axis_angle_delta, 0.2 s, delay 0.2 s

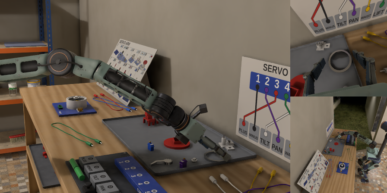R 816 -374 34, 76 0 -65, 0 -100 0, 106. Base. Camera 95 -1374 540, 39 88 -25, 91 -40 1

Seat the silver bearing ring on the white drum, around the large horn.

position: 0.0 0.0 2.3; rotation: -0.36 0.92 0.17 0.1
base: 0.0 0.0 0.0
